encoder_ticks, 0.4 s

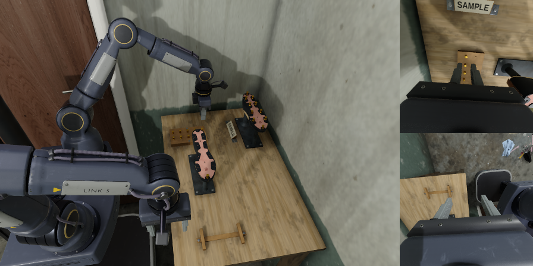R joints -77 6 -77 112 -16 67 96, 356 -257 231, 0 0 -100, -100 0 0, 70. L joints 5 38 -2 81 -22 61 4, 540 291 115, 0 0 -100, 0 -100 0, 20. Torso joints 496. Base. Camera 379 -559 869, 12 70 -71, 99 -16 1
1172,2112,1168,3323,1866,2814,3140,70,2104,2479,2025,2969,1803,2738,2094,20,496,0,0,2048

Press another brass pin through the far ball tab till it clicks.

1171,2112,1168,3324,1865,2814,3141,70,2129,2554,2009,2994,1790,2629,2101,20,496,0,0,2048
